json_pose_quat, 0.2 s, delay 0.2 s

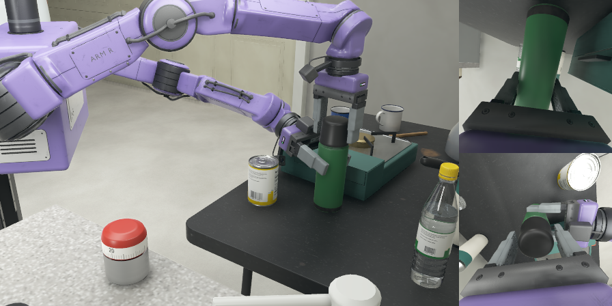R 665 -178 785, 0 0 -100, -56 83 0, 72. L 666 -181 715, 45 -85 -27, 88 47 0, 59. Camera 312 -1014 1118, 14 91 -40, 99 -16 0
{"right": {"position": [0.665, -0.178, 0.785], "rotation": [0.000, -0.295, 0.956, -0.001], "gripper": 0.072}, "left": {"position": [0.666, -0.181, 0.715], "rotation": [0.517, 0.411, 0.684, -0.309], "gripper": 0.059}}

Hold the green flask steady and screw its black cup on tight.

{"right": {"rotation": [0.000, -0.301, 0.954, -0.003], "gripper": 0.033}, "left": {"position": [0.666, -0.181, 0.714], "rotation": [0.516, 0.412, 0.685, -0.308], "gripper": 0.050}}
